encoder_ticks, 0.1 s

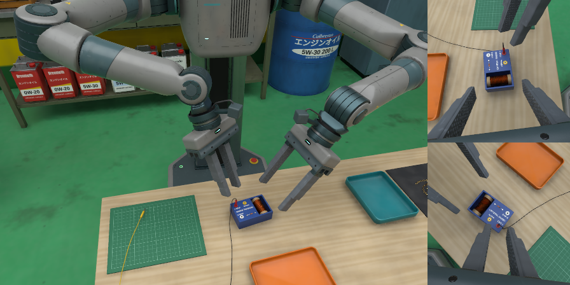R joints 96 32 -106 108 -105 56 -141, 648 -61 88, 30 28 -91, 68 -73 0, 28. L joints 77 36 -86 98 89 -55 -17, 657 48 66, 14 -54 -83, -96 -26 1, 84. Torso joints 662. Camera 1147 -153 648, -76 8 -64, 11 99 0
3140,2413,840,3276,857,2686,438,28,2929,2463,1071,3162,3060,1424,1860,84,662

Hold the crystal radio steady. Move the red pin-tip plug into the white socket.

3133,2417,839,3276,849,2674,428,28,2927,2465,1066,3158,3071,1440,1828,84,662
